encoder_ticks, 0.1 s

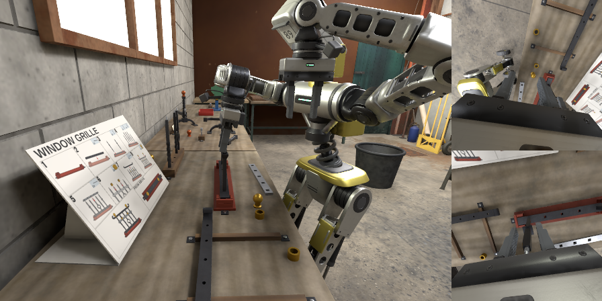R joints 105 2 -93 80 -86 91 -84, 457 52 194, 19 -6 -98, -31 -95 0, 38. L joints 138 60 -105 112 -58 106 -57, 341 260 321, 0 1 -100, 94 -35 0, 46. Torso joints 416. Base. Camera 729 725 408, -37 -88 -30, -92 38 1
3241,2070,985,2960,1067,3083,1089,38,3622,2729,851,3325,1391,3254,1403,46,416,0,0,2048

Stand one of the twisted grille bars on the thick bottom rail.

3248,2069,990,2954,1073,3090,1083,38,3623,2729,851,3325,1391,3254,1403,46,416,0,0,2048
